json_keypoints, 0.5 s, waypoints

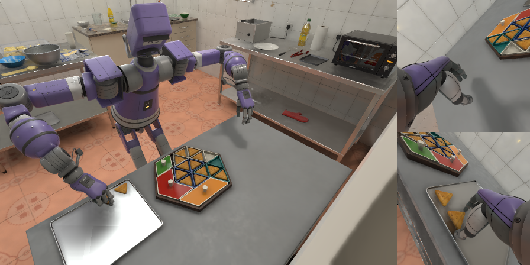R 365 -404 901, 0 0 -100, 86 51 0, 39, tips 15 9 125, 15 84 126, 6 44 74, -10 40 65. L 439 299 1008, 0 0 -100, -94 35 0, 50, tips 15 -15 125, 24 -79 126, 7 -79 125, -10 -40 66. Base. Camera 949 -449 1602, -58 53 -62, 66 75 2
{"right": {"points": [364.7, -404.1, 1020.7, 339.2, -419.1, 900.7, 390.3, -388.7, 900.7], "thumb": [14.8, 9.3, 124.8], "index": [14.6, 84.0, 125.6], "middle": [6.2, 43.5, 73.9], "ring": [-10.1, 40.4, 65.5]}, "left": {"points": [438.9, 299.5, 1127.9, 406.1, 311.3, 1007.9, 471.3, 286.9, 1007.8], "thumb": [15.0, -14.5, 124.6], "index": [24.1, -79.3, 125.9], "middle": [6.5, -79.1, 125.5], "ring": [-10.1, -40.0, 65.9]}, "base": [0.0, 0.0, 0.000]}

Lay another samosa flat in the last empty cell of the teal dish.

{"right": {"points": [363.9, -403.7, 1018.4, 341.6, -416.8, 898.3, 386.2, -390.4, 898.4], "thumb": [15.8, 14.4, 124.8], "index": [15.6, 78.1, 125.6], "middle": [6.2, 43.5, 70.9], "ring": [-10.1, 40.4, 63.0]}, "left": {"points": [438.8, 299.4, 1128.0, 406.1, 311.2, 1008.0, 471.1, 286.8, 1008.0], "thumb": [15.1, -14.3, 124.6], "index": [24.1, -79.4, 125.9], "middle": [6.2, -79.0, 125.4], "ring": [-10.1, -39.9, 65.9]}, "base": [-0.1, 0.0, 0.000]}
